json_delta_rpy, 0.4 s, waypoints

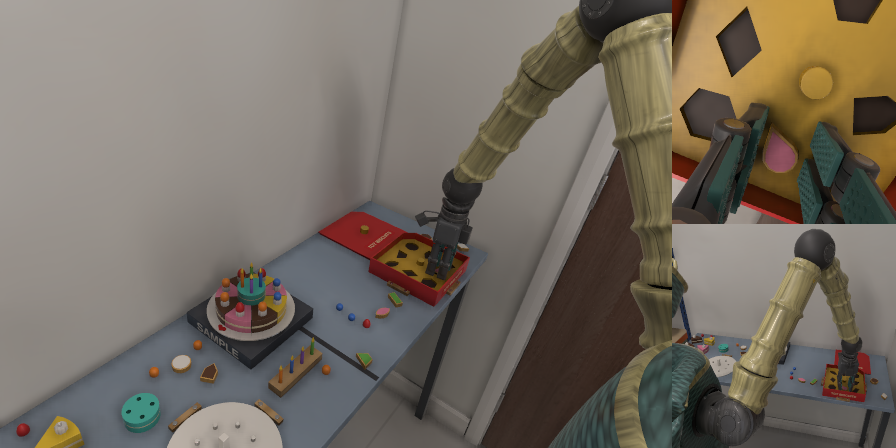R 563 -510 45, 0 0 -100, 22 -97 0, 35. Base. Camera 224 387 714, 51 -67 -53, -75 -65 10

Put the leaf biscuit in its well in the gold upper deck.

{"arm": {"position": {"x": 0.2, "y": 1.0, "z": 13.6}, "rotation": {"roll": 0.0, "pitch": 0.1, "yaw": 0.2}}, "base": {"forward": 0.1, "left": 0.0, "turn_left": 0.0}}
